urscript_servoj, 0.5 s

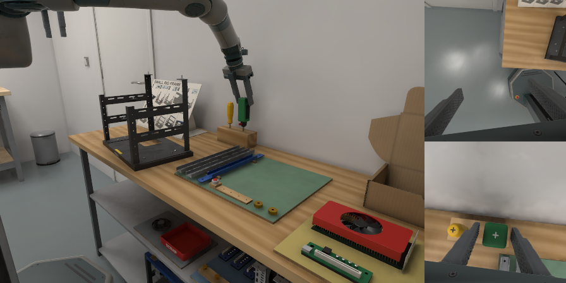R joints 92 46 -119 65 -91 46 -143, 800 -493 1009, 38 -8 -92, -22 -98 0, 62. L joints 108 68 -81 116 -72 110 -128, 472 399 1306, 0 0 -100, 0 -100 0, 128. Torso joints 866. Base. Camera -289 -1052 1219, 79 53 -31, 56 -83 0
servoj([1.6130, 0.8016, -2.0763, 1.1391, -1.5858, 0.8116, -2.4975]) # right
rq_move(132) # right
servoj([1.8869, 1.1914, -1.4175, 2.0288, -1.2561, 1.9122, -2.2400]) # left
rq_move(0) # left
set_torso([0.866])
set_base([0.000, 0.000, 0.0000])

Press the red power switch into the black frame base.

servoj([1.6977, 0.8499, -2.1003, 1.2524, -1.6132, 0.8588, -2.4416]) # right
servoj([1.8846, 1.1931, -1.4183, 2.0317, -1.2579, 1.9096, -2.2400]) # left
set_torso([0.868])
set_base([0.000, 0.000, 0.0001])
